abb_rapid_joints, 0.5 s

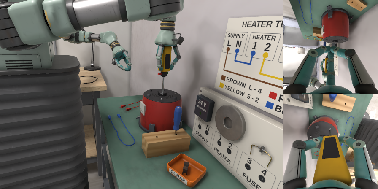R joints 104 25 -95 85 -114 113 48, 545 -118 331, 0 -1 -100, -90 43 0, 40, tips 0 -31 146, 25 13 146, -22 11 146. L joints 71 63 -75 118 -94 52 82, 477 153 268, 25 -72 -64, 71 59 -39, 0, tips 0 7 146, 6 -4 147, -7 -4 147. Torso joints 465. Base. Camera 149 -770 481, 39 85 -35, 92 -40 5
T_ROB_R: MoveAbsJ [104.4,24.7,-95.2,84.7,-114.2,112.9,48.2], vmax, fine, tool0;
T_ROB_R: g_MoveTo 39.8;
T_ROB_R: Set_thumb [0.0,-30.7,145.7];
T_ROB_R: Set_index [25.5,13.4,146.1];
T_ROB_R: Set_middle [-21.7,10.7,145.7];
T_ROB_L: MoveAbsJ [71.2,63.1,-75.2,118.0,-93.6,52.2,81.7], vmax, fine, tool0;
T_ROB_L: g_MoveTo 0.0;
T_ROB_L: Set_thumb [0.0,7.3,145.9];
T_ROB_L: Set_index [6.2,-4.2,146.9];
T_ROB_L: Set_middle [-7.2,-3.7,146.6];
Set_torso [465.1];
Set_base [0.0,0.0,0.0];

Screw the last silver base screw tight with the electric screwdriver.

T_ROB_R: MoveAbsJ [103.7,24.6,-94.7,82.9,-112.9,112.9,46.6], vmax, fine, tool0;
T_ROB_R: g_MoveTo 25.0;
T_ROB_R: Set_thumb [1.0,2.2,129.8];
T_ROB_R: Set_index [-5.1,-17.4,120.1];
T_ROB_R: Set_middle [-1.2,0.0,135.2];
T_ROB_L: Set_thumb [0.0,3.2,144.6];
T_ROB_L: Set_index [1.3,-1.6,144.1];
T_ROB_L: Set_middle [-2.8,-2.2,144.1];
